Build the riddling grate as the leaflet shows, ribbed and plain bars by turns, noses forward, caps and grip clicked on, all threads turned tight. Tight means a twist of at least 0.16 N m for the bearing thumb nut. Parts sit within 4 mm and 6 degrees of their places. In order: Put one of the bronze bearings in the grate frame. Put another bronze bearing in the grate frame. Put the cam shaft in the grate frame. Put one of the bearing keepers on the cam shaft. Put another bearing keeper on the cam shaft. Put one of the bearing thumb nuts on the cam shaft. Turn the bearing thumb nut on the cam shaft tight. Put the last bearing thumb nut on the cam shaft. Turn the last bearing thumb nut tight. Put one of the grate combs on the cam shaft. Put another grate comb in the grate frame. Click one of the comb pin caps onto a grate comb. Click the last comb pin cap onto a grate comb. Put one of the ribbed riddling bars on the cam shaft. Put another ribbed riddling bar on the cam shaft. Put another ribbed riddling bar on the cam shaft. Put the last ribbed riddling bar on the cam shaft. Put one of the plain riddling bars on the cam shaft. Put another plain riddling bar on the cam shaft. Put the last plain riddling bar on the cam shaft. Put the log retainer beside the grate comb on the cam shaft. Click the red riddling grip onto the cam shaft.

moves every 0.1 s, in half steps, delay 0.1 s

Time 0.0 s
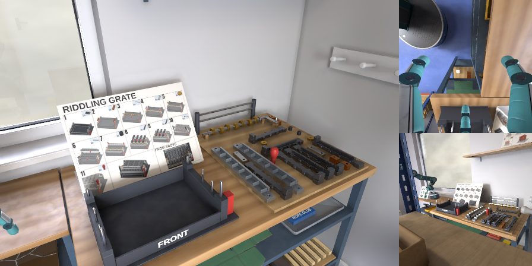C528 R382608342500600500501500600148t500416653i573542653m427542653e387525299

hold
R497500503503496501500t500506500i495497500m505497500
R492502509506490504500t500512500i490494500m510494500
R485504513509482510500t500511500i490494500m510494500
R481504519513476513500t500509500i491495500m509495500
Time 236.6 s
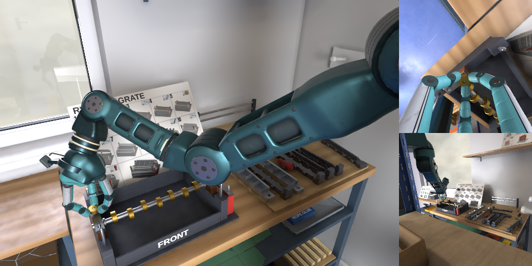C528 R435611372501600500573499568018t500481652i513508652m485509652e506570359

R499498497502616501500t500501500i499499500m501499500
R496498498500574500500t500499500i501500500m499500500
R496498498500486500500t500498500i501501500m499501500
R498500499500416500500t500497500i501501499m499501499
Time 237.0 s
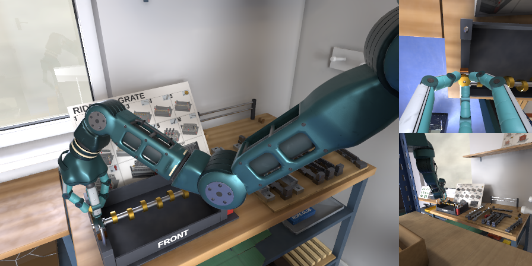C528 R435611372500600500600500502021t500480653i515509653m483510653e511577353

R499500502500386500500t500497500i501501499m498501499
R499500502500384500500i502501499
R500500500500384500500m498501500
R501500498498384499500t500505500i496498500
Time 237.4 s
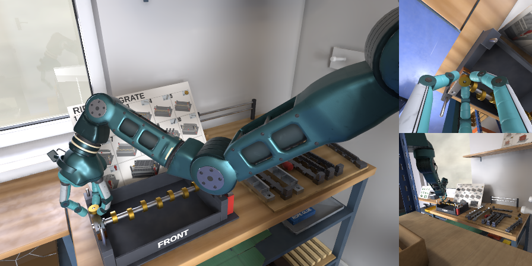C528 R435611372500600501576499565026t500477652i517510652m481511652e507571359

R500500500498386499500i497498501
R499498502498406499500t500505500
R502498501498450499500t500502499i498499499m502499499
R502498501498502499500t500508496i491495494m510494496
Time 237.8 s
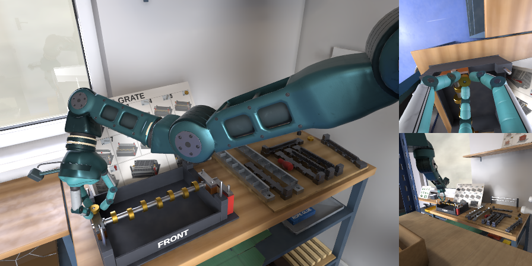C528 R435611372500600501509499600024t500480653i515509653m480511652e497556363

R502500501500558500500t500513493i484491490m516491492
R502500501502596501500t500511495i487492492m512493494
R502498501500612500500
R503498499500614500500t500512494i487492492m512493494
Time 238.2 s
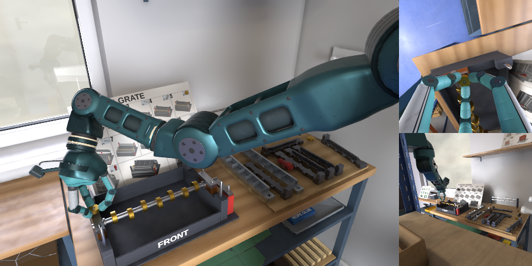C528 R435611372500600501538499593019t500481652i513508651m484509651e502563362

R501498498499616502500t500513494i485491491m514492493
R501498498501616503500t500508496i491494495m508495496
R501498498502616501500t500501499i498499499m501499499
R498498499502580501500t500499500i501500500m499500500
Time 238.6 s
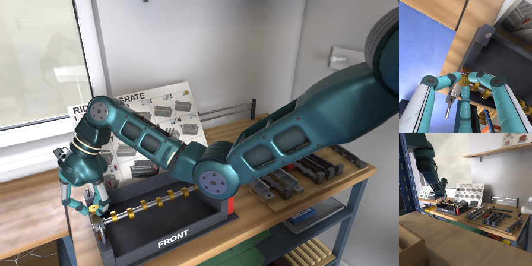C528 R435611372500600500594500535019t500482652i513508651m484509651e510575356

R498498499500496500500t500499500i502501500m499501500
R498498499500422500500t500498500m499501500
R499500502500388500500t500498500i501500499
R500502500500382500500
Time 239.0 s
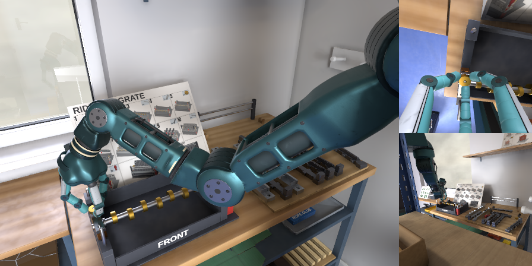C528 R435611372500600501596499526023t500480652i516509652m482510651e510576355

R500500500498382499500
R501498498498384499500t500504500i498499501m498501501
R500498500498388499500
R500500500498402499500t500502500
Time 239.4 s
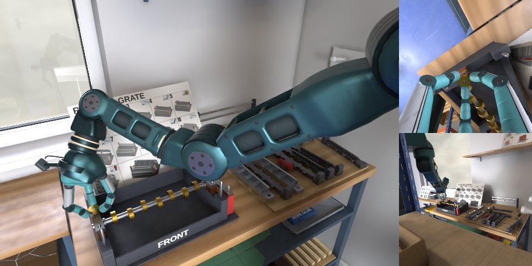C528 R435611372500600501545499589025t500479652i516509651m481511651e503565361

R502500501498446499500i499500500m501500500
R502498501500498500500t500507497i493496496m509495497
R502500501500552500500t500513494i486492491m515491492
R502500501500592500500t500510496i489494494m511494495
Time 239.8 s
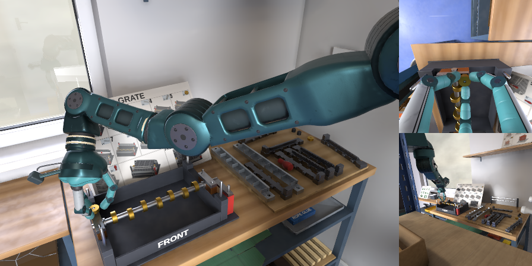C528 R435611372500600500506500600023t500480652i515509652m482511652e497555363

R502498501500610500500m507496496
R500498500500614500500t500510495i489494494m509495496
R500498500500616500500t500512495i487492493m511494495
R500498500501616503500t500508496i491495495m507496496
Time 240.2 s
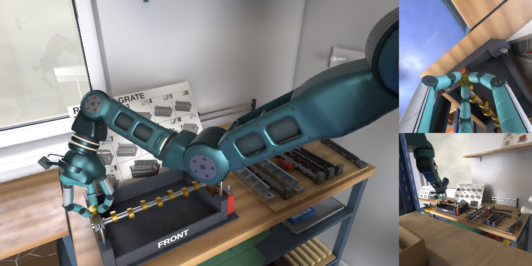C528 R435611372501600500570499572019t500481652i514508651m484509651e506570360

R501498498501616503500t500502499i498499499m502499499
R498498499501602503500t500499500i501501500m499500500
R498498499502560501500t500498500i502501500m499501500
R498498499t500497500m499501500
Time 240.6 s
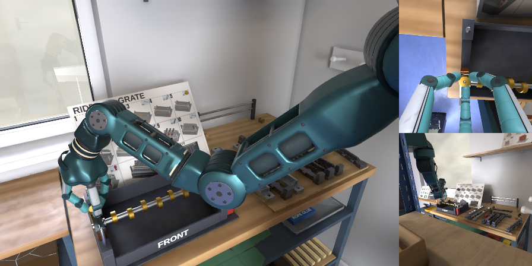C528 R435611372500600500600500499021t500480652i515508652m482510651e511578352

Rt500498500m500500499
R500502500500500500500
hold
hold
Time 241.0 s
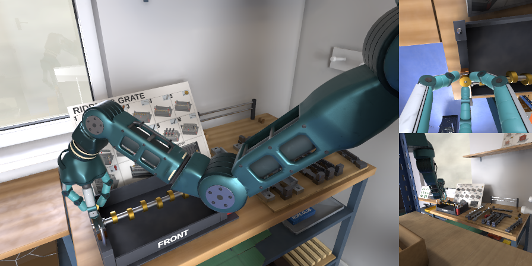C528 R435611372500600501599500490025t500478652i516509651m481511651e511578351

R500500500499454497500
R500500500499408497500
R499500502500386500500m501499500
R500500500499384502500m502499500
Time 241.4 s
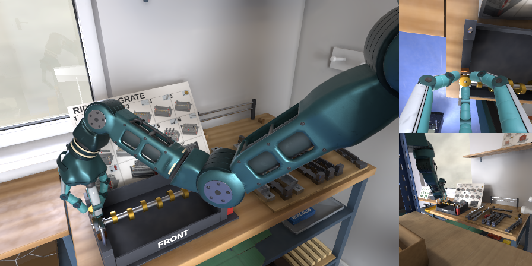C528 R435611372501600501598499521025t500478652i516509651m481511651e510576354

R500500500498384499500i502501500
R500498500498384499500t500502500i500500501m499501502
R499498502498386499500t500504500i498499501m497502502
R499500502498394499500
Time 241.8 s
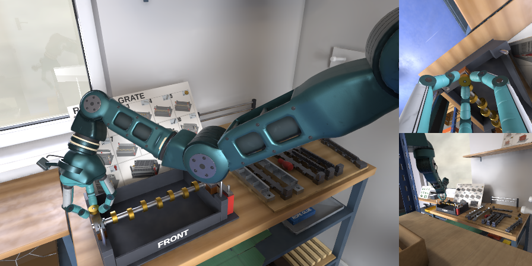C528 R435611372500600501550499586025t500478652i517510652m482510651e503566361

R500498500498430499500t500499500i496498500
R503498499500480500500t500505498i495497497m507496497
R502500501500538500500t500510495i489493493m514492493
R502502501500584500500t500509496i491495494m512493495
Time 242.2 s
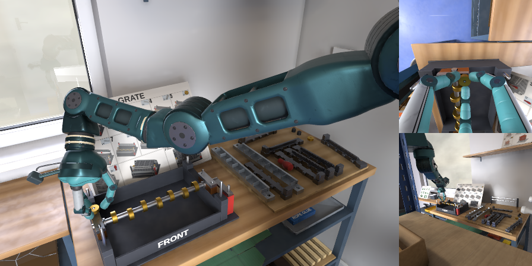C528 R435611372500600500503500600024t500479652i515508653m480511652e496554364

R502500501500608500500t500506497i493496496m507496497
R502498501501614503500t500508497i492495496m508495497
R500500500501614503500t500509496i489494494m510494495
R500500500500616500500t500508497i491494495m509495496
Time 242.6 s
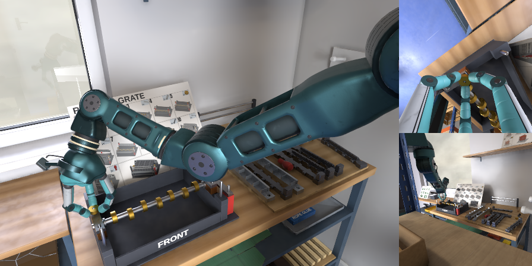C528 R435611372501600501566499575020t500481652i514508651m483510651e506569360

R500498500500616500500t500503499i497498499m504498499
R500498500501606503500t500499500i501500500m499500500
R498500499501532503500t500498500i501501500
R498500499500446500500t500498500i501501500m499501500
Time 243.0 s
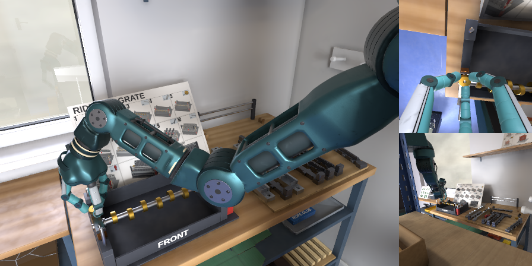C528 R435611372500600500600500504021t500480652i514508652m482510652e511577353

R500500500501396498500m500500499
R501500503500384500500i500500499
R500500500498382499500
R500500500498384499500t500501500i499499500m499500501
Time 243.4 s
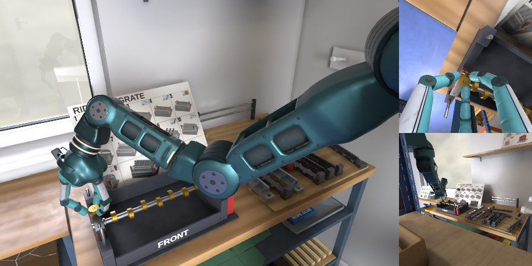C528 R435611372500600501583499556024t500479652i516509652m482511651e508573358

R501500498498386499500i499499500m500500501
R500498500498390499500t500507497i492495496m508496497
R500498500498428499500t500513494i485491491m515491492
R501498498500476500500t500514493i483490490m516491491
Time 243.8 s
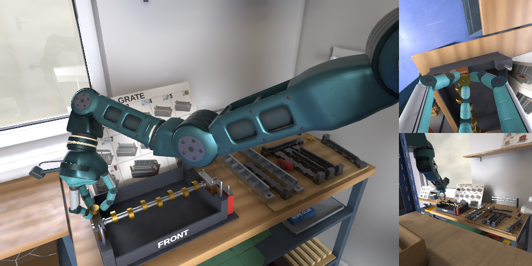C528 R435611372500600501515499599023t500479652i515509651m482510651e498558363

R502498501500532500500t500512495i487492493m513493493
R502498501500578500500t500510496i489493494m511494494
R504498502500606500500t500508497i491495496m509495496
R503498499500614500500t500509496i489494494m511494495
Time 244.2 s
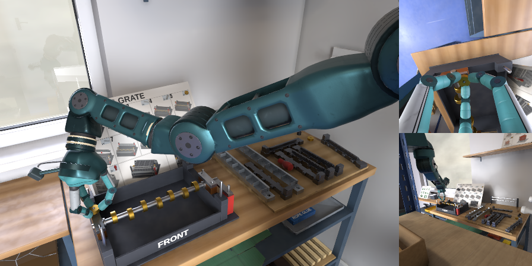C528 R435611372500600501528499596019t500481651i513508650m484509650e500561363

R501498498500616500500t500511495i487492493m512493494
R501498498501618503500t500510495i488493493m512493494
R501498498501618503500t500504499i495497498m505497498
R499498497501610503500t500499500i501500500m499500500
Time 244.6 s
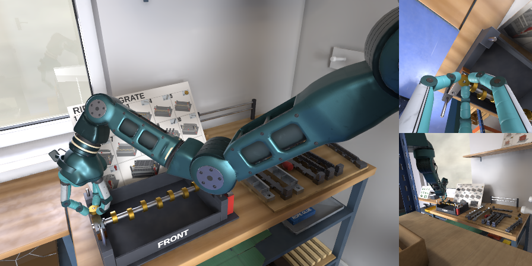C528 R435611372501600500589499545019t500481651i513507651m484509651e509574357

R499498497502542501500t500498500i501501500
R498500499502454501500i501501500m499501500
R497500501502400501500
R499500502500386500500
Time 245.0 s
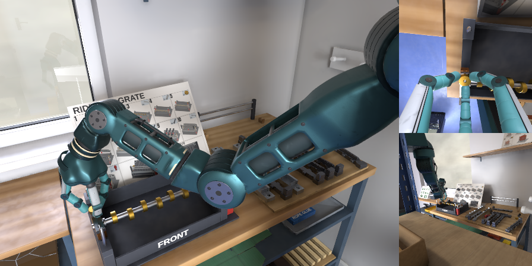C528 R435611372501600500598499517023t500479652i516509652m483510651e511577354

R499498502500384500500
R500498500498384499500t500499501i502501501m499500501
R498500499498386499500t500498501m502499501
R499500502500388500500
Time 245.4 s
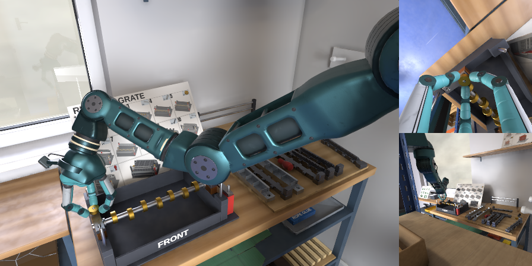C528 R435611372500600501554499584024t500478652i516509652m482511651e504567361

R500498500499422502500m504498500
R501498498498470499500m504498500
R500500500498528499500t500501499i498499499m502499499
R499500502500576500500t500507498i491495496m508495496
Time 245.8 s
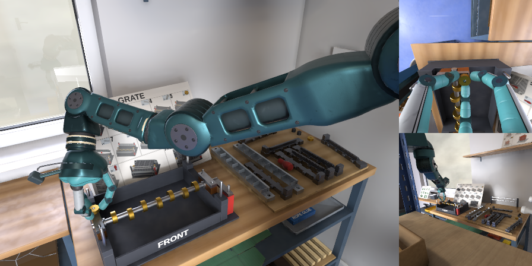C528 R435611372500600500503500600025t500477652i517510652m484509652e497554364

R502502501500604500500t500513495i484491492m515491491
R501500498500614500500t500514494i483490490m518490489
R499498497502614501500
R499498497502614501500t500512495i488493493m515491491
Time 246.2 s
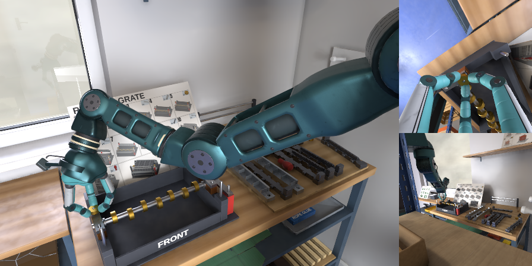C528 R435611372501600500563499578018t500480652i513507650m486508652e505568360

R497498497501616503500t500505498i494497497m507496497
R496498498501614503500t500499500i501500500m499500500
R496498498501550503500t500498500
R496500500502462501500t500498500i501501500m499501500
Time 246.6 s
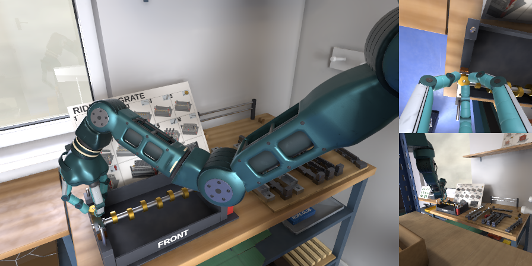C528 R436611372500600499600500507019t500479652i513508651m485509652e511577353

R496500500503402499500t500498500
R497500503501384498500t500499500
R499500502498382499500t500501500m500500499
R499500502498382499500t500499501i502501501m499500500
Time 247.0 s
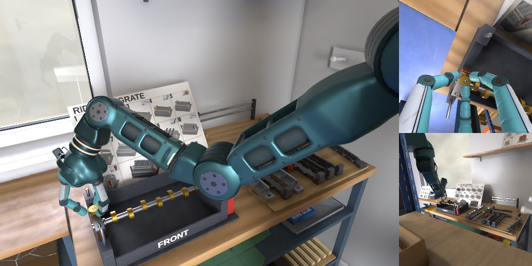C528 R435611372501600501585499553024t500477652i516509651m483510652e508573357

R500498500500384500500t500503501
R500498500498388499500t500503501
R500498500498418499500t500505500
R500498500t500503499i497498499m503498499
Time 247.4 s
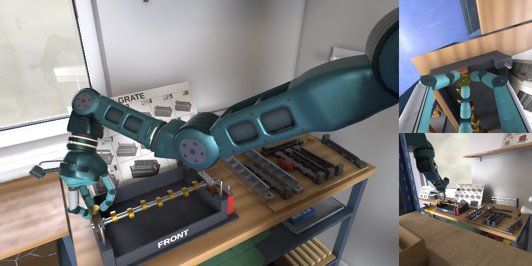C528 R435611372500600501519499598025t500479653i517510652m482510652e499559363

R502500501500520500500t500508496i489494495m511494495
R502500501500572500500t500510495i487492493m514492493
R502500501500604500500t500506497i494497497m507496496
R500498500499614502500t500507497i494496497m508495496
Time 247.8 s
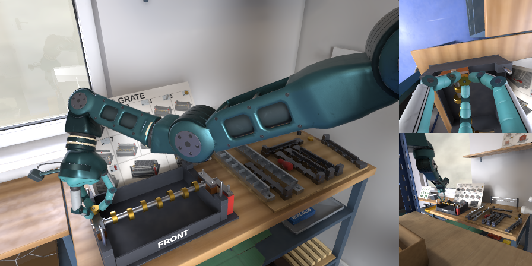C528 R435611372500600501524499597019t500481652i514508651m484509652e500560363

R500498500499614502500t500509496i492495496m510494495
R500498500499616502500t500510495i491494495m512493494
R500498500500616500500t500505498i495497498m506497498
R498498499502616501500t500499500i501500500m499500500
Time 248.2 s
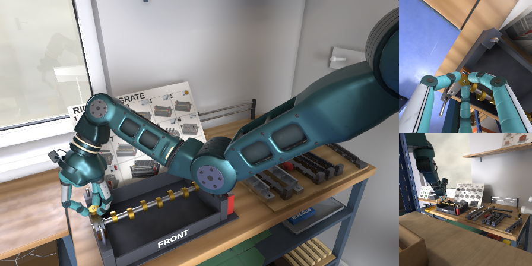C528 R435611372501600500588500548019t500481652i514508651m484509652e509574357

R498498499502586501500t500498500i501501500
R498498499501542503500t500498500i502501500m499501499
Rt500498500
R500502500
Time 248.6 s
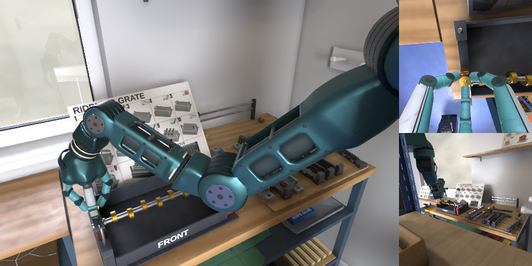C528 R435611372499600500600501490024t500479652i516509651m482511652e511578352

hold
hold
R503500499501454498500
R502502501501408498500
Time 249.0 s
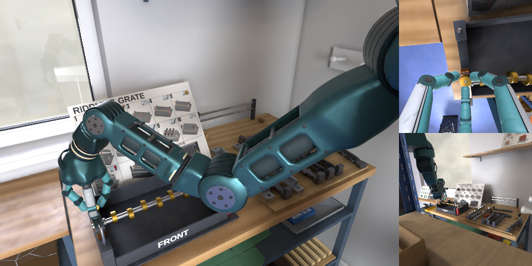C528 R435611372500600500600500492025t500478652i516509651m481511651e511578351

R499500502498384499500
R499500502498384499500
R500498500498384499500i501500500
R500500500498384499500t500502500i500500501m500500501
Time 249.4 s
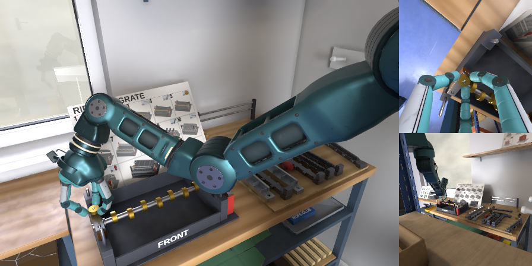C528 R435611372500600501575499566025t500478652i516509651m481511651e508572358

R498498499498386499500t500504500i498499501m502499501
R500498500498394499500
R500498500499432502500t500499500i497498500m504498500
R502500501500478500500m504498500
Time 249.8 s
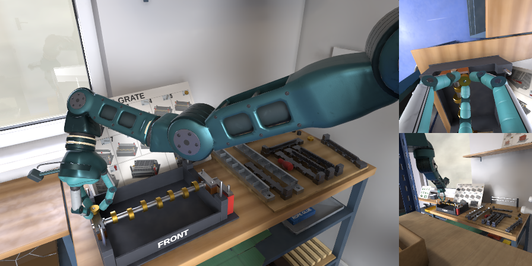C528 R435611372500600500507500600023t500479653i515509652m482510652e498557363

R502500501500520500500t500504498i496498498m504498498
R500500500500546500500t500514494i485491491m515491491
R500500500500560500500t500521490i476486484m523487484
R500500500500566500500t500517492i480488487m519489488
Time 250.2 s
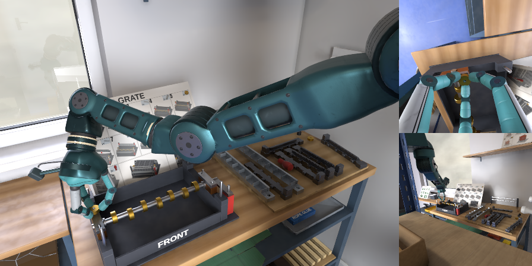C528 R435611372500600501523499597019t500481652i514508652m484509652e499558363

R500500500499566502500t500516493
R502498501499566502500i481489488
R500498500500566500500m520489488
R500500500500566500500
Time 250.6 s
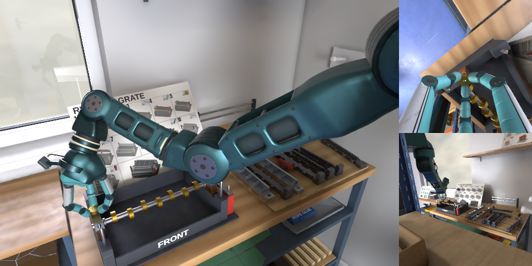C528 R435611372500600500565500576018t500481652i513508652m484509652e505568360

R500498500502566501500
R500498500502566501500
R501500498500564500500t500516492i480489487m522488487
R501498498500566500500t500518491i478488485m525486484
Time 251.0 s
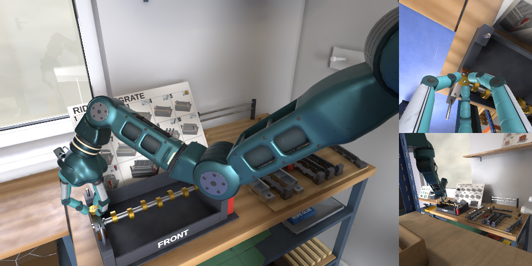C528 R435611372500600500593500538018t500482652i513507651m484509652e509575357

R501498498500566500500t500520489i475487482m527485481
R499498497502564501500t500521488i474486481m529484480
R499498497502544501500i474486482m528485481
Ri474487482m528485482
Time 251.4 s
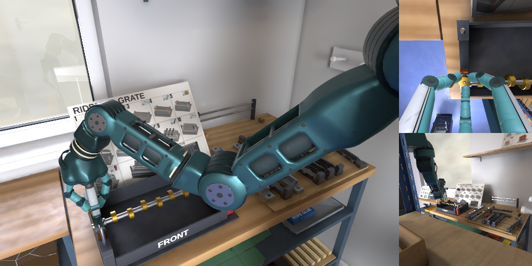C528 R435611372500600500600500494017t500483651i513507651m484509652e511578352

Ri474487481m528485481
Ri473487481m528485481
R500500500i473487481m528485481
Ri473487482m528485482
Ri473488482m528485481
Ri473488482m528485481
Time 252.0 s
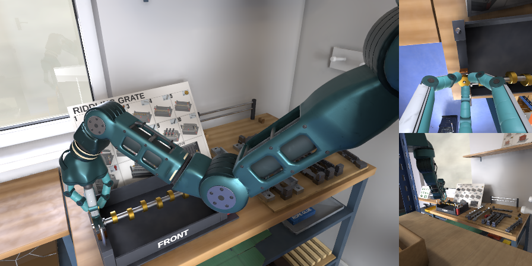C528 R436611372500600501600500491017t500482651i513507651m484509652e512578352

R500500500500500500500i473488482m528485481
Ri473488482m528485481
Ri473488482m529485481
Ri473489482m528486481
Ri473489482m528486481
R498500499t500511495i485494492m515492492
R496498498500500500500t500501500i499500500m500500501
R496498498500476500500t500499500i501500500m499500500
R496500498501436498500t500499500i501501500m499501500
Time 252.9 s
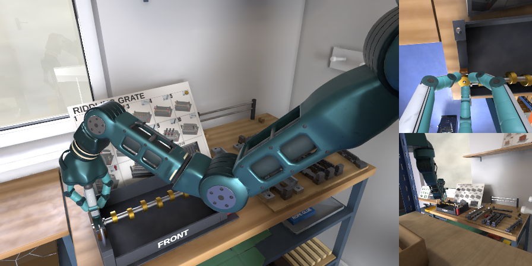C528 R436611372500600500600500492019t500482652i513508652m483510652e512578352

R498502499499406497500t500507497i489494495m511494495
R500500500498392499500t500516492i479488487m522488487
R500498500497414501500t500523488i472484480m529483480
R499498502499458502500i472484480m528484481
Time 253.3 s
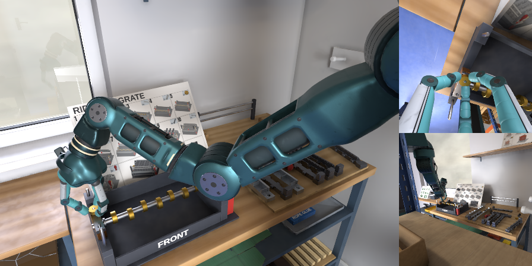C528 R435611372501600501588499548019t500482652i514508652m484509652e509574357

R498498499499502502500i474485481m526485482
R499498497500530500500i475485482
R499498497500546500500
R496498498500554500500
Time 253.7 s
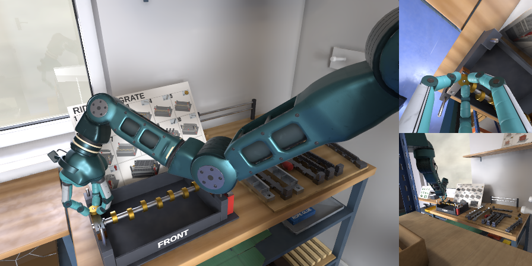C528 R435611372500600500583500556017t500481652i512507651m485509651e508573358

R496498498500558500500
R496500498502560501500
R498500499502560501500
R501498498500558500500i475484481m528483481
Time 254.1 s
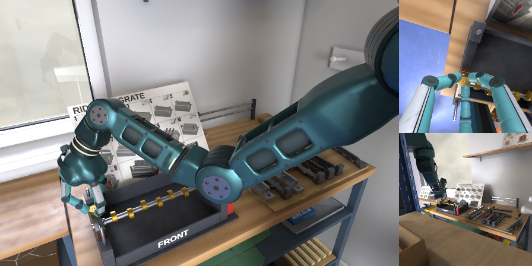C528 R435611372500600500598500521017t500483651i512507651m483510652e510576354

R502498496500546500500
R500500496502526501500
hold
Rt500519489i475485482m528482481
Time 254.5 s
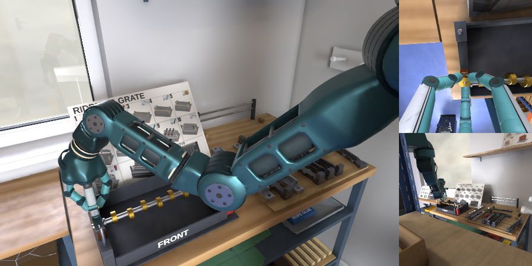C528 R435611373500600500600500492017t500484651i512507651m482510652e511578352

R500500496
R500500500500500500500
hold
hold
